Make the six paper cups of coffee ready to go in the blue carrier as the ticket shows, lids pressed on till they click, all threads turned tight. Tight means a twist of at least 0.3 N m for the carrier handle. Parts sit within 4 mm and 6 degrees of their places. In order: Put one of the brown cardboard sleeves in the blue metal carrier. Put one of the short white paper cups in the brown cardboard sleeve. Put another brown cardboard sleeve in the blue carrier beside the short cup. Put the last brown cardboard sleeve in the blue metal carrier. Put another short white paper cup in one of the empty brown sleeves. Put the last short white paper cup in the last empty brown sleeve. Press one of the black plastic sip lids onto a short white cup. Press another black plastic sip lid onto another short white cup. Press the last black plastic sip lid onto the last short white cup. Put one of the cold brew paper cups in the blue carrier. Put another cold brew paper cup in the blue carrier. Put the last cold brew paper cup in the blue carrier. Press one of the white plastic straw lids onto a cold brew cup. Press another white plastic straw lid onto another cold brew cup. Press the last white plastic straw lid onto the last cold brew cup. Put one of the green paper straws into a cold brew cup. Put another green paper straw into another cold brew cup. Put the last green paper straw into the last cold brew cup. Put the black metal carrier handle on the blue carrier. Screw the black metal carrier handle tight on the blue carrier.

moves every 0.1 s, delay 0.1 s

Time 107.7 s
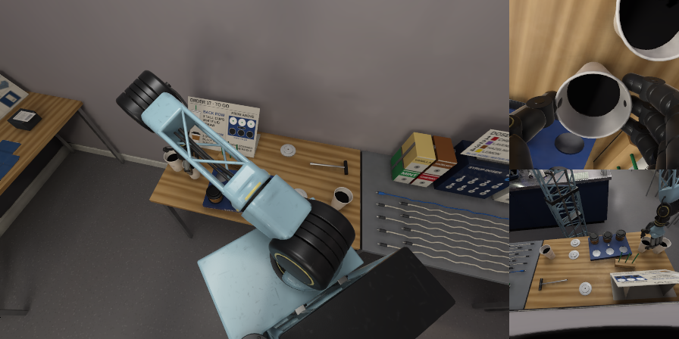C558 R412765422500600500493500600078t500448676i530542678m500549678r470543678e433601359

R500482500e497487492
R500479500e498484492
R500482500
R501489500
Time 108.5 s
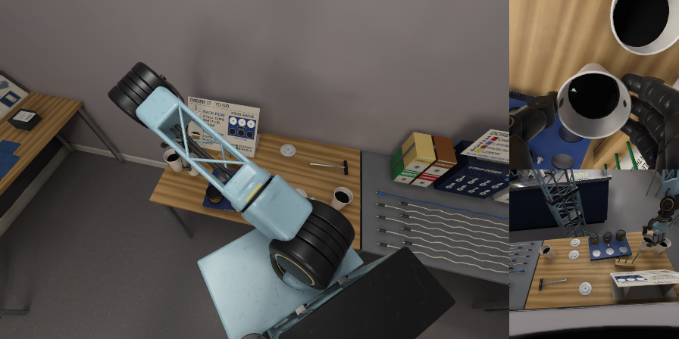C558 R412757423500600500493500600076t500449676i530540678m500548678r470541677e433595356

R501494500
R501489500
R505482499501499500500
R511480497
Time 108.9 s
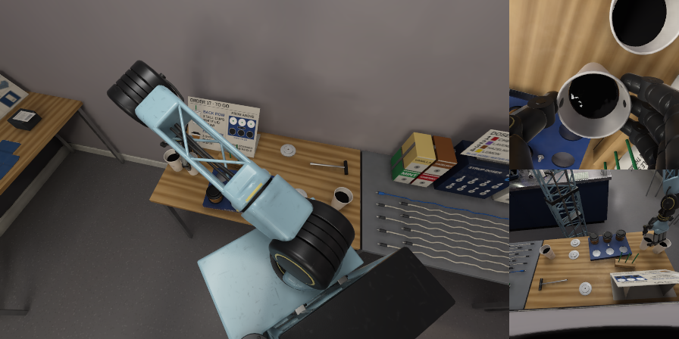C558 R413754423500600500493500600076t500449676i530539677m500548678r470540677e433591356

R520481496500498500500
R531487494
R543493492500498500500
R551496491500498500500
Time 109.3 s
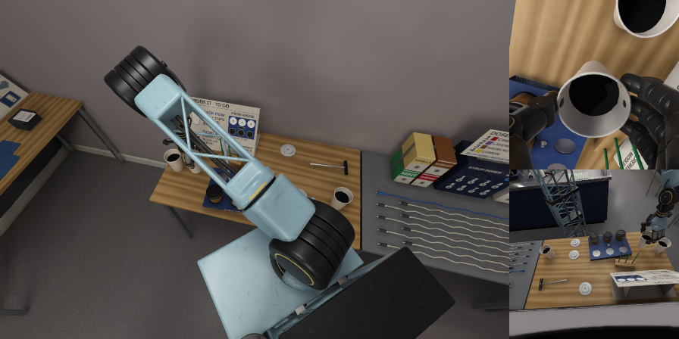C558 R420748421500600500491500600075t500449676i530539677m500548678r470540677e437584356

R555497489500498500500
R555497489499498500500
R550498490499498499500
R543499492499498499500
